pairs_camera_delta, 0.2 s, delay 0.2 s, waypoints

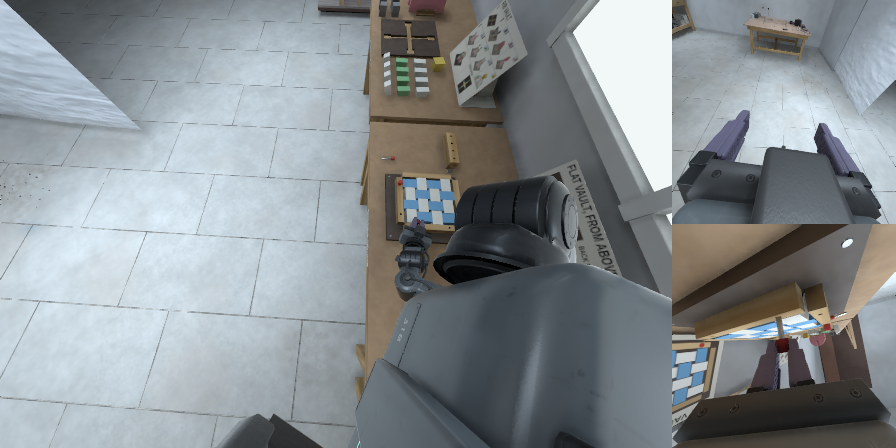R 305 -5 835, 36 -58 73, -91 -38 15, 16. L -558 332 190, -93 -1 38, 16 -91 38, 94. Base. Head -62 69. Camera 875, 0 -36 -93

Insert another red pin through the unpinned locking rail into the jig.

R: position x=-1 y=+2 z=+5 rotation rx=+0.7 ry=+0.3 rz=-0.1 grip=-16 | L: rotation rx=-0.8 ry=+0.3 rz=-0.2 | base forward=+0 left=+0 turn_left=+0.0
